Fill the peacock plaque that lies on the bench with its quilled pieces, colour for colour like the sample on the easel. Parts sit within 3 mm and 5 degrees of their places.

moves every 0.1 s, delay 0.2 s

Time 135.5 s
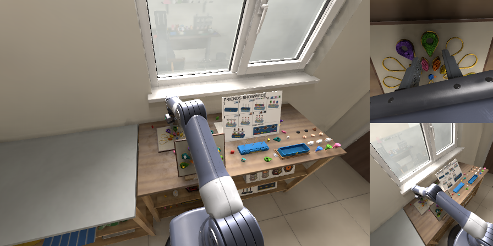C545 R492684425505600507594493533040e510583350

R562499500509533498500
R562499499510532499500
R561499499511531500500
R560499499511531501500
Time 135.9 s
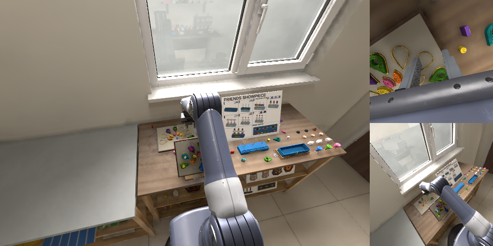C545 R519684425514598516598489484040e521575349

R558501499510530501500
R548503500509524501500
R536507499508518501500
R522508499505511501500
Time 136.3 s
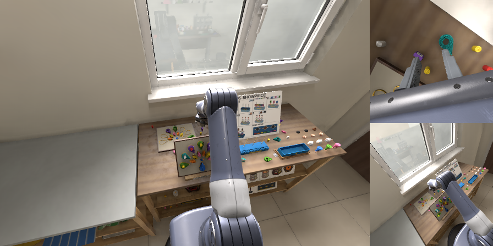C545 R543685425520595523582496443040e532572348

R511507499503506500500
R504504499
R501501499
R500500499500500500500
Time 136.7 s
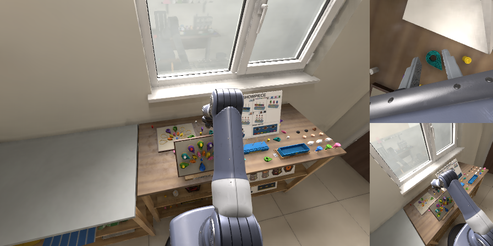C545 R549688424523594526575500434040e535574349

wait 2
R500499500
hold
R500504500
R500509499
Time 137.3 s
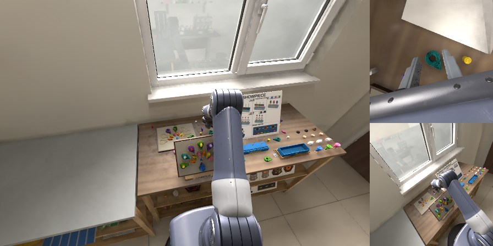C545 R549688425523594526575500434040e534574349

R500513500
R500513500
R501509500
R501505499
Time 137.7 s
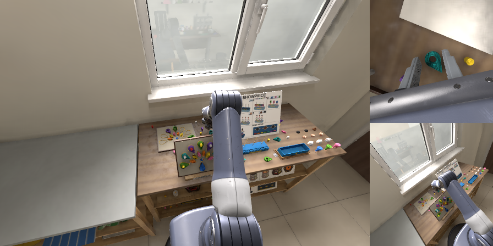C545 R549693425523594526575500434040e534577351

R500502499
hold
R500499500
R501499500500500500485
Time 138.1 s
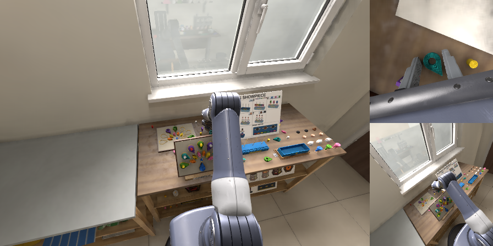C545 R549695425523594526575500434040e534578351

hold
hold
R500499499
hold
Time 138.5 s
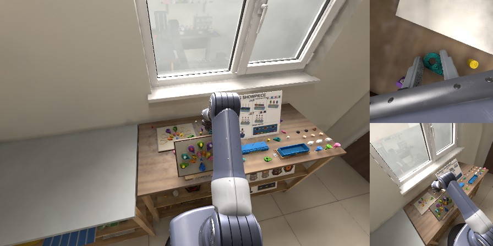C545 R549695425523594526575500434030e535579351

R500499499500500500493
R500499499500500500504
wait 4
R500492500
R498483499500498500500
R486473497498492500500
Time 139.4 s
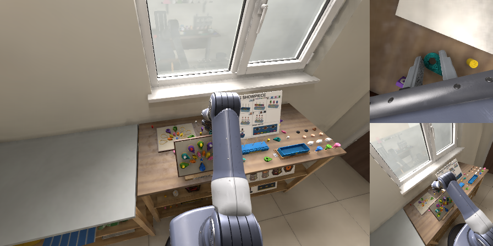C545 R549694425523594526575500434030e535578351

R471470495496485501500
R454477493495476501500
R441489492494468502500
R436496491495465502500
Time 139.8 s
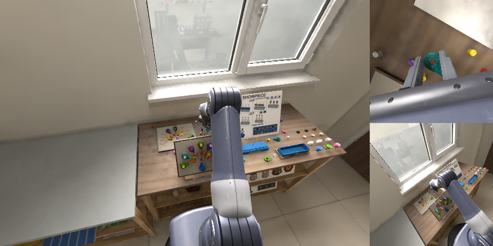C545 R537683423516595526588498453030e530569346

R434498491496464503500
R435499491498465503500
R434500491500464503500
R435500491501464503500
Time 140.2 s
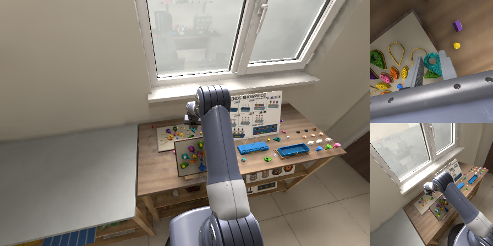C545 R508682420500597524600499505030e520568344

R435499491502464503500
R436500491504465503500
R440503491505468503500
R452507493505474503500
